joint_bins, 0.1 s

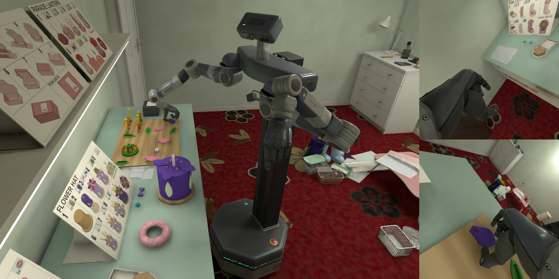R joints 63 82 -125 49 93 -93 159, 339 -570 840, 0 0 -100, -99 -15 0, 34, tips 15 13 111, 15 81 112, 6 43 75, -10 40 66, -21 39 59. L joints 104 92 -46 106 75 -107 43, 302 519 1219, 0 0 -100, -64 -77 0, 26, tips 15 -18 125, 15 -75 126, 6 -44 74, -10 -40 66, -22 -39 60. Torso joints 617. Base. Camera 736 1095 1730, -32 -79 -53, -93 38 0

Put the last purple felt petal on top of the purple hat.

128 127 128 127 127 129 128 91 128 128 128 128 128 128 128 128 128 128 128 128 128 128 128 128 128 128 128 128 128 128 70 128 128 128 128 128 128 128 128 128 128 128 128 128 128 128 128 128 128 128
